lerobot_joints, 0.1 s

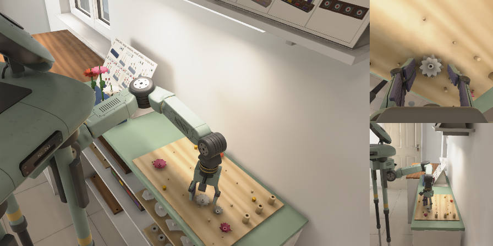R joints 24 104 91 103 76 86 55, 347 -482 39, 0 0 -100, -1 -100 0, 70. Torso joints 613. Base. Camera -362 -563 878, 78 19 -59, 29 -95 7
{"j1.pos": 23.6, "j2.pos": 104.3, "j3.pos": 90.6, "j4.pos": 103.3, "j5.pos": 76.4, "j6.pos": 86.2, "j7.pos": 54.5, "grip.pos": 59, "t1.pos": 613.1, "forward.pos": 0.0, "left.pos": 0.0, "turn_left.pos": 0.0}

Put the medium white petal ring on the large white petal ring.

{"j1.pos": 23.6, "j2.pos": 104.0, "j3.pos": 91.1, "j4.pos": 103.4, "j5.pos": 76.8, "j6.pos": 85.8, "j7.pos": 54.4, "grip.pos": 59, "t1.pos": 613.2, "forward.pos": 0.1, "left.pos": 0.0, "turn_left.pos": 0.0}
